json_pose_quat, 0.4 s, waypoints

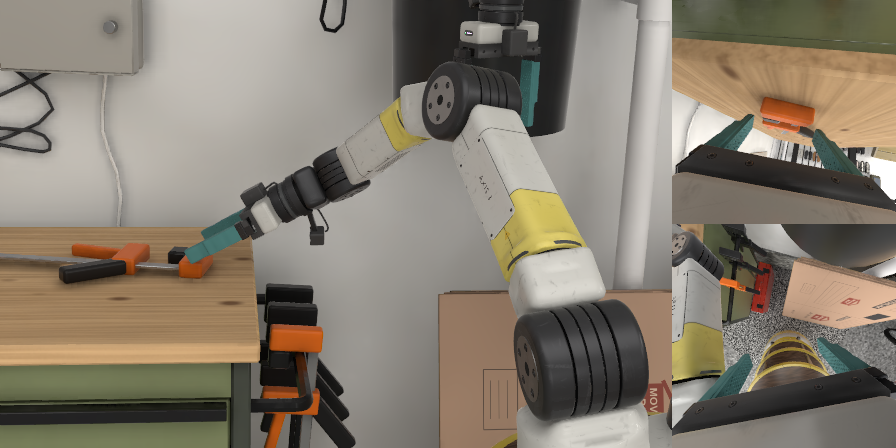R 509 -59 1276, 0 0 -100, 0 -100 0, 110. L 849 254 1037, 55 67 -50, -78 63 -1, 99. Camera -753 1002 1566, 82 -51 -27, -52 -85 3
{"right": {"position": [0.509, -0.059, 1.276], "rotation": [0.000, 1.000, 0.000, -0.001], "gripper": 0.110}, "left": {"position": [0.849, 0.254, 1.037], "rotation": [0.451, -0.376, 0.781, 0.211], "gripper": 0.099}}

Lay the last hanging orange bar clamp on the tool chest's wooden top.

{"right": {"position": [0.510, -0.059, 1.276]}, "left": {"position": [0.800, 0.232, 1.063], "rotation": [0.373, -0.544, 0.749, 0.070]}}
